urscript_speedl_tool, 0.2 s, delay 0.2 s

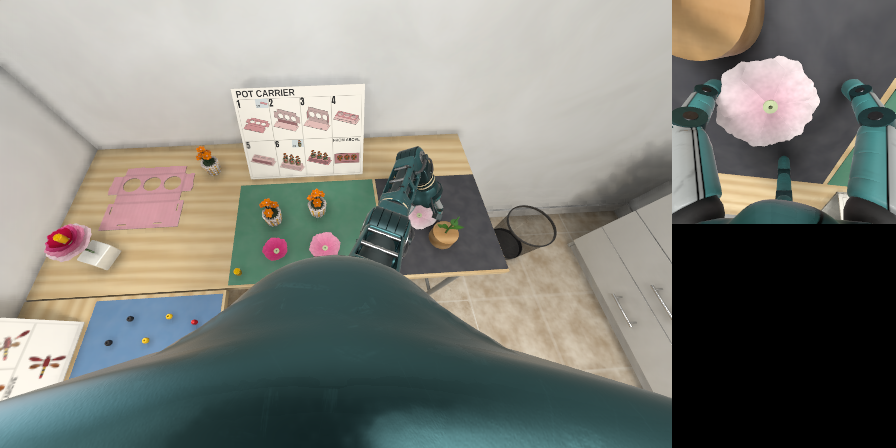R 268 759 439, 0 100 0, -96 0 28, 144, tips 0 -80 153, 70 40 153, -70 40 153. Base. Camera 778, 0 89 45, 100 0 0

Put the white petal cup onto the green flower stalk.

speedl(in_tool([0.010, 0.046, -0.001, 0.01, 0.00, -0.17]), a=5)
rq_move(19)
set_thumb([0.000, 0.008, -0.003])
set_index([0.002, 0.001, -0.009])
set_middle([-0.005, 0.001, -0.009])
set_base([0.000, 0.000, 0.00])
